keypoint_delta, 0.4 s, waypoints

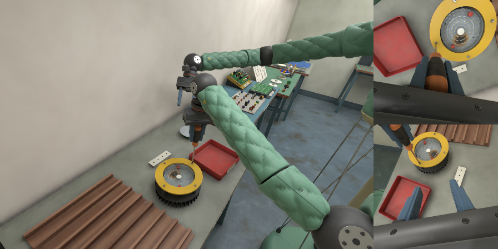R 32 392 792, -10 71 -70, -99 0 13, 50. L 77 438 604, -1 100 0, -97 -1 -26, 27. Base. Camera 658, 5 53 84, 100 -9 0

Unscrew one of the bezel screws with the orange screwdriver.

R499500500501500499501500499 L499492499527500517476500484 B500500500
